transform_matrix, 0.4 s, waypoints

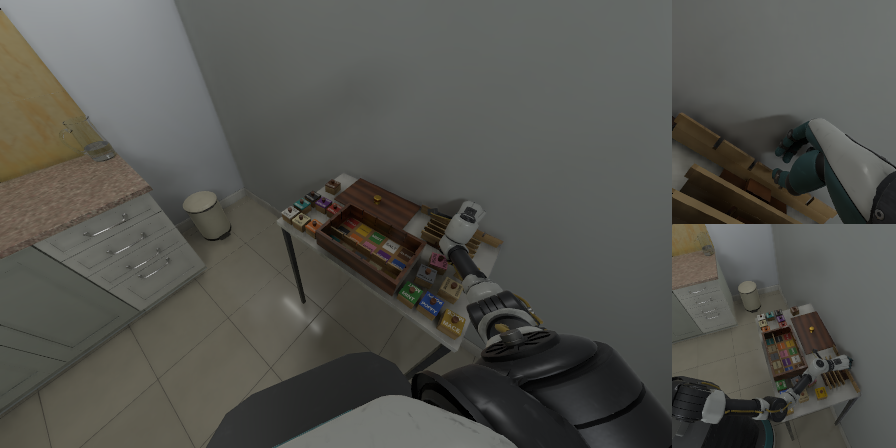R 464 -702 73, 25 -44 -86, 44 -74 51, 15, tips 15 31 125, 24 63 126, 6 60 125, -10 40 66, -21 39 60. Base. Camera 64 -30 699, 64 -23 -74, -35 -94 0
matrix: 0.863 0.437 0.253 0.464 0.505 -0.741 -0.442 -0.702 -0.006 0.509 -0.861 0.073; gripper: 0.015; thumb: 0.015 0.031 0.125; index: 0.024 0.063 0.126; middle: 0.006 0.060 0.125; ring: -0.010 0.040 0.066; little: -0.021 0.039 0.060
base: 0.000 0.000 0.000

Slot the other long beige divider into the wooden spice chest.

matrix: 0.863 0.439 0.250 0.466 0.505 -0.747 -0.434 -0.703 -0.004 0.500 -0.866 0.063; gripper: 0.017; middle: 0.006 0.065 0.126
